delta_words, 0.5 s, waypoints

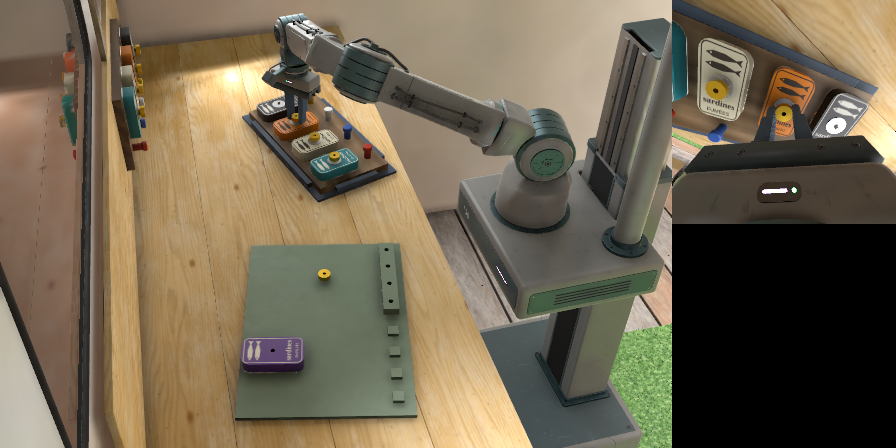R -104 1106 1649, -1 100 0, -83 -1 55, 22. Base. Camera 1174, -1 66 75, 100 1 0

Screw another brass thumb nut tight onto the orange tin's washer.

R left 1 near 4 tipnear 1 cw 64 tipright 1 close 3 B500500500
